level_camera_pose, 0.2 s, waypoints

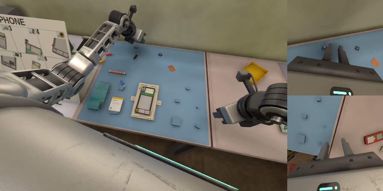R 275 409 168, 6 95 30, 94 -15 29, 40. L -16 433 589, 37 77 52, 82 0 -58, 20. Base. Head 22 60. Camera 502, 0 87 50, 100 0 0
R569602292506595530594485529040 L496608397537577552582500442020 B500500500 E500500

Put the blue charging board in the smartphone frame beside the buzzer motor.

R569602292506595530594485530040 L493613401536578552582500443020 B500501500 E499500
